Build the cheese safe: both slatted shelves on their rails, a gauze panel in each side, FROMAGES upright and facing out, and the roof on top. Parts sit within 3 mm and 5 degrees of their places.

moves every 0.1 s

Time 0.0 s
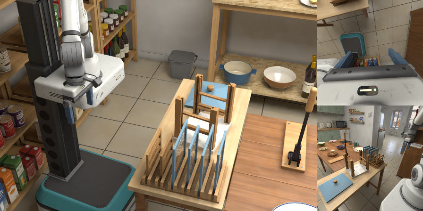C537 R433714524500600500459500409110e421606603

R500500500500500500460
R503500500500498500460
R508501500500495500460
R517504500499489501500
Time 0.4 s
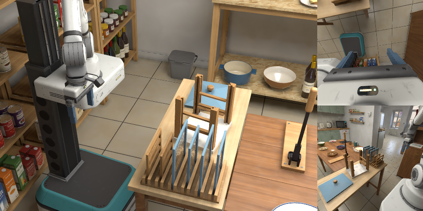C537 R435714524500600500463500407097e421606602

R528506499499482502460
R537508499499477503460
R542509499499473503460
R545510499499471503460
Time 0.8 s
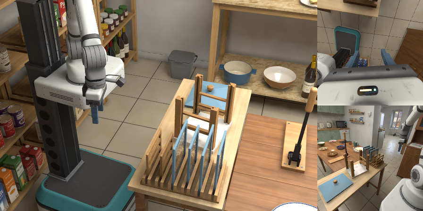C537 R450717524496600498495498400061e426607600

R545509499498470503463
R546509499498471503500
R546509499499471503500
R546510499499471502500
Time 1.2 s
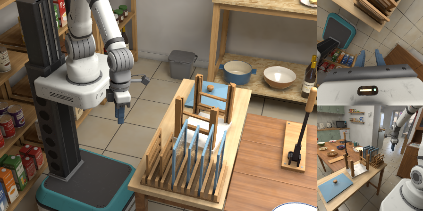C537 R468721523493600494536497407028e435610596

R546510498499471502500
R545509499498471502500
R546509499498470503500
R546509499498470503500
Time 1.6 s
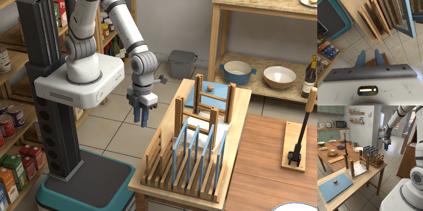C537 R487725523493599489571497429028e444614592

R546509499499471503500
R544509499499473503500
R540508499499475502500
R532507500499480501500
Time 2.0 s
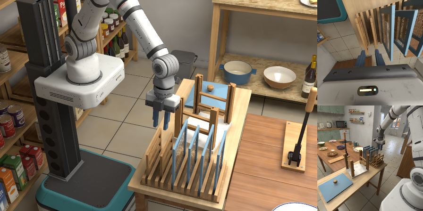C537 R504729522494599485592500460028e454619589

R521504500499486501500
R511502500499492501500
R504501499500497500500
R501500500
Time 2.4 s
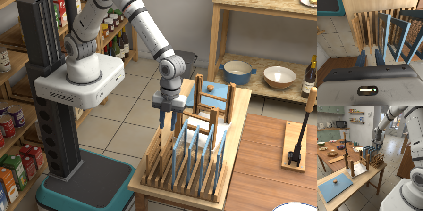C537 R508730522494598484595500469028e457621589

hold
hold
R500506500
R499514500
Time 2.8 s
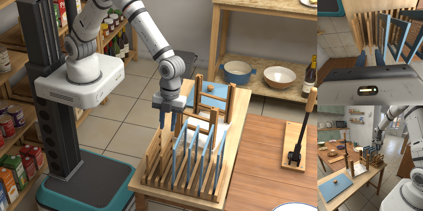C537 R508731522494599484595500469028e458622589

R499527500
R500536500
R500540501
R500537501499500499500
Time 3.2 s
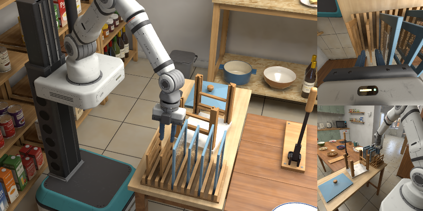C537 R508745523494599484595500469028e462626584

R500527500
R500518500
R500508500500500500500
hold
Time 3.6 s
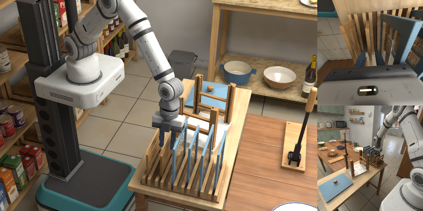C537 R508752523495598483595500469028e464630582

hold
R500500500
hold
R500500500500500500472
hold
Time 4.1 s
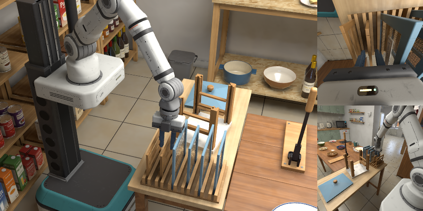C537 R508752523495598483595500469028e464630582

hold
hold
hold
hold
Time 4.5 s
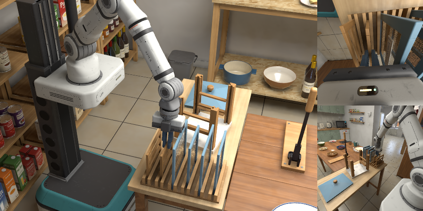C537 R508752523495598483595500469008e464630582

hold
hold
R500495500
R500487500
R500471500
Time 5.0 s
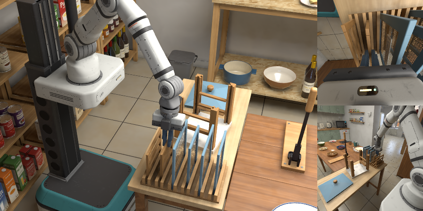C537 R508749523495598483595500469007e463629582

R499454500
R499440500
R499434500
R501435499
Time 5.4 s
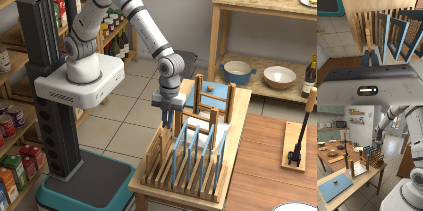C537 R508725523495598483595499469007e457621590

R503439499500500500500
R508441500499499498500
R517441503497499494500
R529444508495498489500
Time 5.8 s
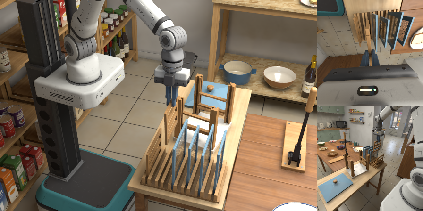C537 R513701523500598480595494470007e451615596

R541453514493497484500
R552466520492496479500
R560479526492496475500
R563489530492497473500
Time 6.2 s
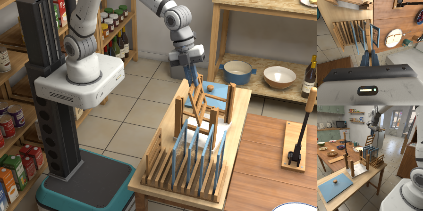C537 R534688531530591471590463477007e448611605

R561497533493499473500
R555502535495500473500
R548503536496500474500
R541504536496501475500
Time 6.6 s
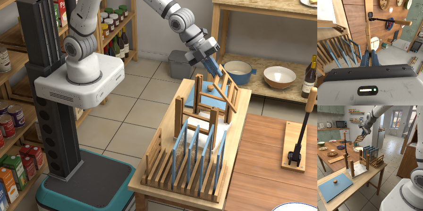C537 R556688545559572465571432481007e448609611

R535507536497502476500
R527510536498503477500
R519512535498505478500
R511513535498506480500
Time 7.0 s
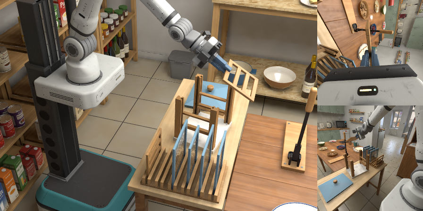C537 R565692559576549458545413480007e451609615

R504515534498506482500
R496517531498506483500
R489519529497506484500
R481521528495506486500
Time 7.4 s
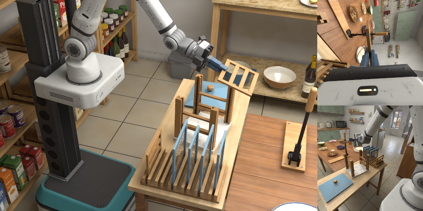C537 R563699572581529450523405481007e457611619

R475521527494507487500
R469522525494507489500
R465523524493506490500
R463529521491505492500
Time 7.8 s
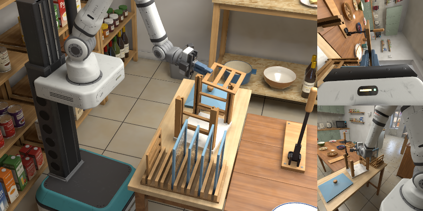C537 R550709582580512441507401489007e465615623

R465538519491505493500
R471548515492503495500
R478556512494502497500
R485557507496501498500
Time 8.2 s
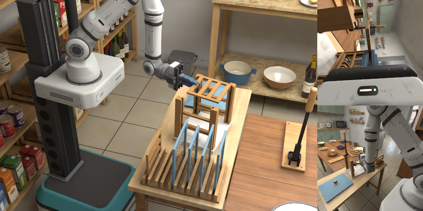C537 R539728588578502437501400498007e487631625

R492552504498500499500
R496542501
R498530499
R500519500
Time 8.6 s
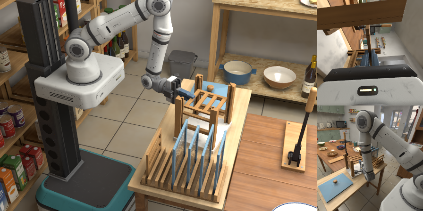C537 R537744588578500437500400500007e502650624

hold
R500502500
hold
hold
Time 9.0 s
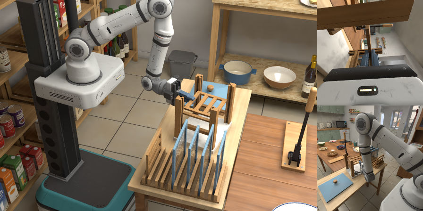C537 R537745588578501437500400499007e503652624

R499502500
R498504500
R499507500
R500510500
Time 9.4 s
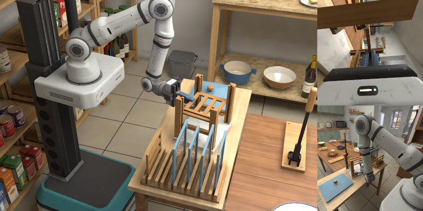C537 R537747588578500437500400499007e504654623

R500517500
R500523500
R500527500499500499500
R500527500
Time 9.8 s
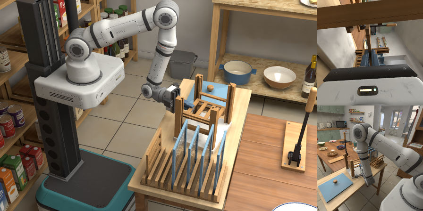C537 R537757588578500437500400500007e508664623

R500521500
R500514500
R499510500
R499508500
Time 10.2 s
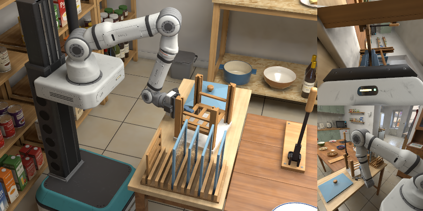C537 R537763588578499437500400500007e511672623

R500504500
R500501500
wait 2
R500500500500500500521
hold
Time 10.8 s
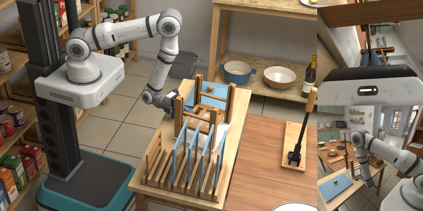C537 R537763588578499437500400500007e512673623

hold
hold
hold
hold
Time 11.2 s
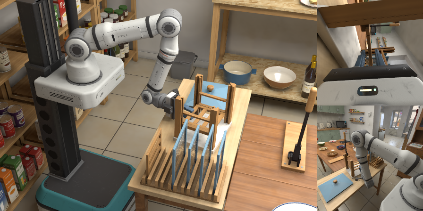C537 R537763588578499437500400500028e512673623

R497500502501500501500
R492500507502500503500
R484499513504500505500
R476498519507500508500
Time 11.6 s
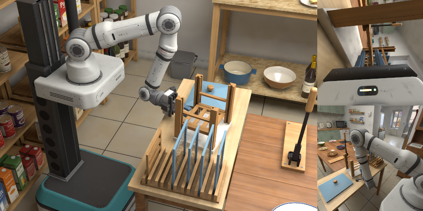C537 R533763592578506438505400496028e511671625

R476493519507500508500
R483485514505500506500
R496476506506500504500
R509468501509500502500
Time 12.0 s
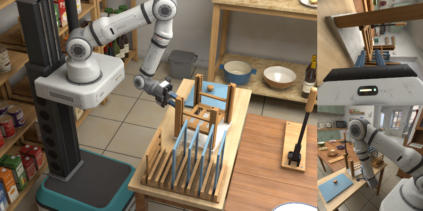C537 R528757596577518439513402487028e507659632

R522463496513499501500
R534464491516496501500
R540464488516494503500
R538464487514492505500
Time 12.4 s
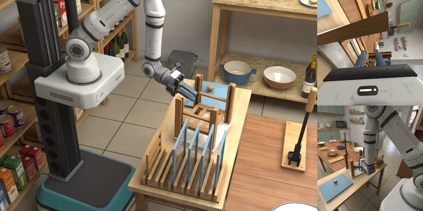C537 R541742593579532448516407468028e489633625

R531464487511490507500
R523467484509489509500
R514471480506489512500
R506475478503490514500
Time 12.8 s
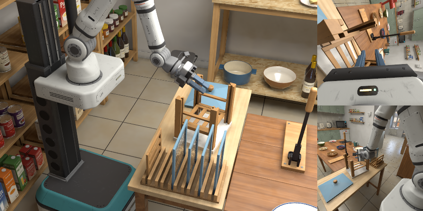C537 R550730586580548464534414462028e469618618

R498481473500491517500
R490487468498492520500
R480492462497493523500
R471497457496494525500
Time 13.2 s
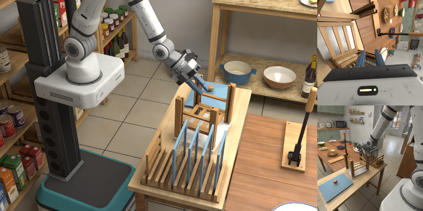C537 R545725573568568471560426469028e455611615

R464501453495496526500
R460504451495498527500
R456505450495500527500
R451505448495502528500
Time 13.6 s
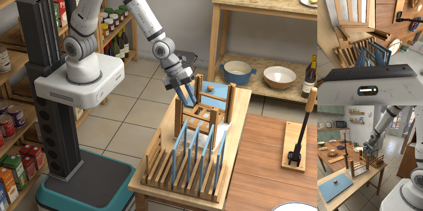C537 R529726553540585467584451475028e450610610

R447506448495503528500
R445506450496504528500
R446506454497504526500
R449504459497505524500
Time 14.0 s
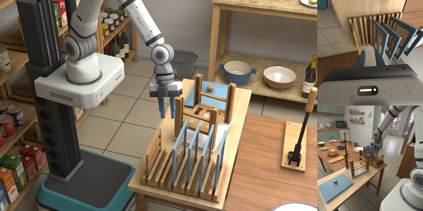C537 R507728533505592461595483473028e450612603

R458503468498504520500
R471502479498503514500
R483502488499502509500
hold
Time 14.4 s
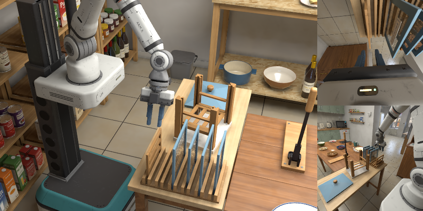C537 R496728525487591460595500469028e452614598

R498501499
hold
hold
R501507501
R501516501
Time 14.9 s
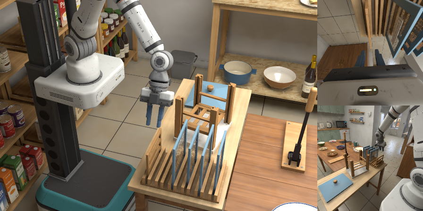C537 R496729525487591460595500469028e452615597

R500531501
R500541501
R500545501
R501540500
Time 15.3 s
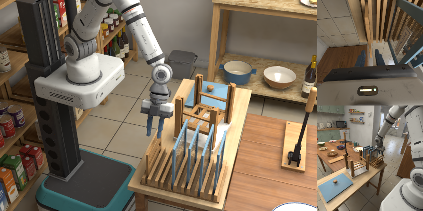C537 R496744525487591460595500469028e459621592

R500531500
R500521501
R500510501
hold
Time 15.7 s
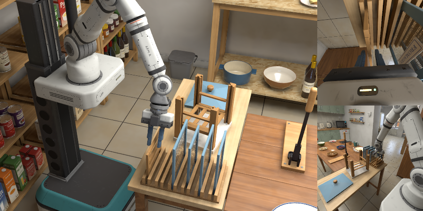C537 R496753526487591460595500469028e463625588

hold
R499500500500500500472
hold
hold
hold
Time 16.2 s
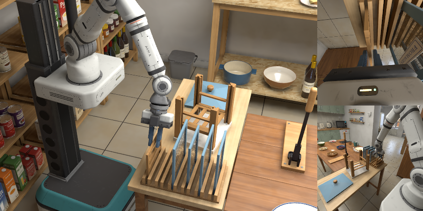C537 R496753526487591460595500469013e463625588

hold
hold
R500498500
R501491500
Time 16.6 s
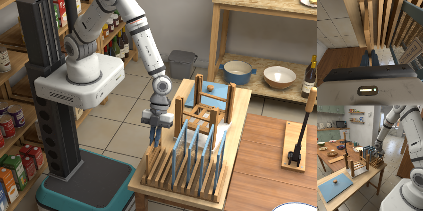C537 R496753526487591460595500469008e463625588

R501481499
R500463500
R500448500
R500437500
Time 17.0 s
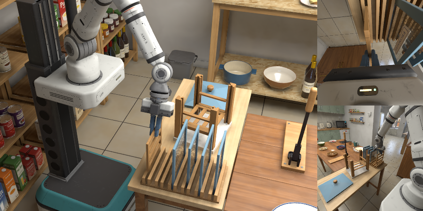C537 R496737526487591460595500469008e457619593

R500434500
R501438499
R503444499
R511448501500499497500
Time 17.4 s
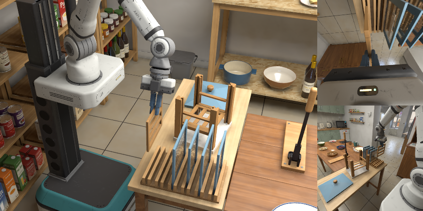C537 R497713525487591460595500469008e448611602

R520450506500498494500
R533458515500495488500
R546469522501493484500
R557483529502493480500
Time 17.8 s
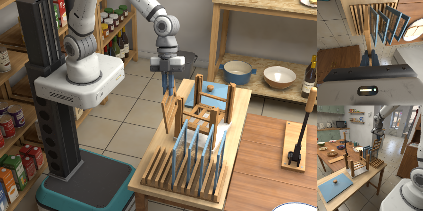C537 R512698532506592460596483476008e443608610

R562493533502493478500
R563502536502493476500
R562507538503494475500
R561509540503496474500
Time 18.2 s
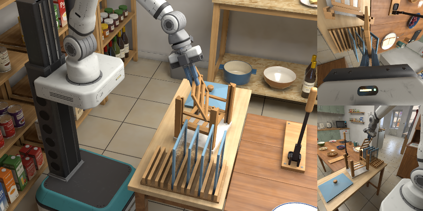C537 R537698546538585465587454482008e444607613

R559508542503498474500
R555507544503500473500
R549507543504502473500
R536506534503502478500
